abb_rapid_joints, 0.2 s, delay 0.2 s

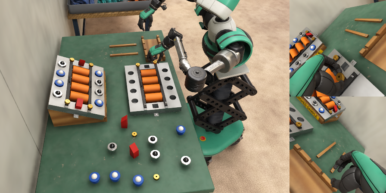R joints 77 87 -50 128 81 -70 28, 464 -280 140, 0 0 -100, 97 25 0, 24, tips 15 27 124, 24 66 125, 6 66 126, -10 40 66, -21 39 59. L joints 96 40 -81 129 54 -86 74, 443 18 85, 1 -1 -100, -97 25 -1, 19, tips 15 -31 124, 23 -65 125, 6 -64 125, -10 -42 56, -22 -42 51. Torso joints 188. Base. Camera 657 1311 1061, -8 -71 -70, -99 12 0
T_ROB_R: MoveAbsJ [76.7,87.0,-50.0,128.4,81.4,-69.8,28.3], vmax, fine, tool0;
T_ROB_R: g_MoveTo 23.7;
T_ROB_R: Set_thumb [15.3,27.2,124.5];
T_ROB_R: Set_index [23.8,65.9,125.3];
T_ROB_R: Set_middle [5.8,65.8,125.6];
T_ROB_R: Set_ring [-10.1,40.2,65.8];
T_ROB_R: Set_little [-21.3,38.8,59.5];
T_ROB_L: MoveAbsJ [96.1,39.8,-80.9,129.2,54.3,-86.1,73.6], vmax, fine, tool0;
T_ROB_L: g_MoveTo 19.0;
T_ROB_L: Set_thumb [14.9,-30.6,123.8];
T_ROB_L: Set_index [23.4,-64.8,125.2];
T_ROB_L: Set_middle [6.5,-64.5,124.9];
T_ROB_L: Set_ring [-9.9,-42.4,56.0];
T_ROB_L: Set_little [-21.8,-41.6,50.7];
Set_torso [187.9];
Set_base [0.0,0.0,0.0];

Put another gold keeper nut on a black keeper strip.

T_ROB_R: MoveAbsJ [76.6,87.1,-50.1,128.4,81.4,-69.6,28.3], vmax, fine, tool0;
T_ROB_R: Set_thumb [15.4,27.6,124.4];
T_ROB_R: Set_index [23.8,65.7,125.3];
T_ROB_R: Set_middle [5.8,65.7,125.6];
T_ROB_R: Set_ring [-10.2,40.2,66.0];
T_ROB_R: Set_little [-20.9,38.9,59.5];
T_ROB_L: MoveAbsJ [95.5,34.3,-82.0,127.7,52.3,-87.9,77.0], vmax, fine, tool0;
T_ROB_L: g_MoveTo 4.1;
T_ROB_L: Set_thumb [15.8,-42.8,120.4];
T_ROB_L: Set_index [22.6,-58.7,123.9];
T_ROB_L: Set_middle [6.3,-59.8,123.1];
T_ROB_L: Set_ring [-10.2,-41.8,56.2];
T_ROB_L: Set_little [-21.1,-40.7,51.1];
Set_base [0.0,-0.1,0.0];
